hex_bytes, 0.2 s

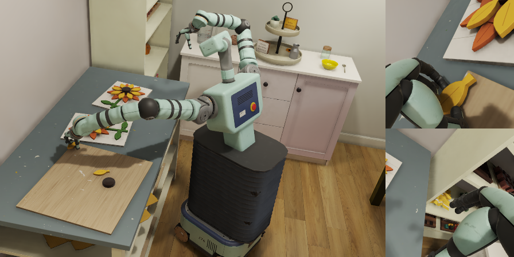R 35 874 2134, 0 100 0, -77 0 64, 81, tips 13 -10 103, 18 89 104, 3 90 105. L -442 1156 1485, -1 100 2, 82 2 -57, 17, tips 14 -20 90, 14 -61 91, 5 -37 55. Base. Camera 1173, 6 56 83, 100 -10 0

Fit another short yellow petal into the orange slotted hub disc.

8008008008008008000008008008008008008008008008008267FD7AE80D7E58AAD648008008007F57F780F800800800800800800
